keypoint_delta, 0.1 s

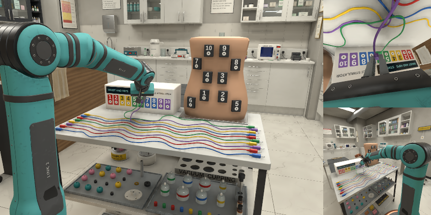R -101 306 1222, -9 70 70, -99 -1 -11, 12. Camera 411, 0 27 96, 100 0 0

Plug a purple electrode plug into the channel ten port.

R532501484523501494547501505
